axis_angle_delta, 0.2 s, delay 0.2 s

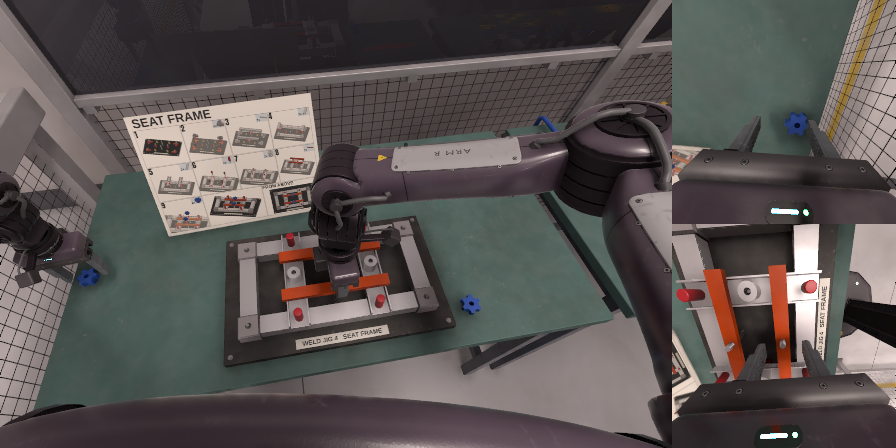R 403 13 111, 0 0 -100, -97 -23 0, 51. L 421 579 46, 0 0 -100, -28 96 0, 66. Base. Head 3 56. Camera 127 8 711, 56 2 -83, 4 -100 0

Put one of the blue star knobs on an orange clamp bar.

right position: 0.0 -7.2 -0.1; rotation: -0.01 0.00 1.00 11.2; gripper: 6.6
left position: 1.0 3.0 0.1; rotation: 0.96 -0.27 -0.03 0.3
base: 0.0 0.0 0.0
